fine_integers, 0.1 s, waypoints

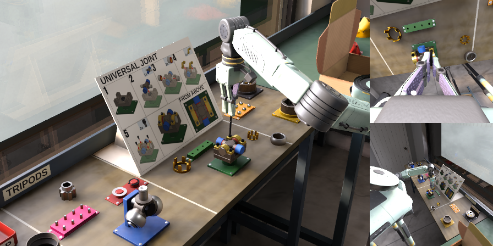R 633 15 171, 0 0 -100, -60 -80 0, 4. Base. Camera 498 1368 876, 17 -86 -49, -98 -20 0
63275,1535,17141,-29784,9967,-17,385,0,0,0

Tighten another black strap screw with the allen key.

63386,1745,17111,-31318,2328,-13,7,5,31,2
